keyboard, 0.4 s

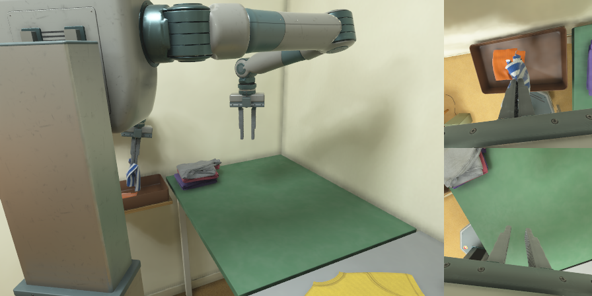R 89 342 1120, 0 100 0, 99 0 -15, 31. L -411 484 1245, -19 98 -8, 91 20 37, 3. Base. Camera 1414, -1 33 94, 100 3 0

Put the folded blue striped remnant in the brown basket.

L> a1 f11 s1 x3
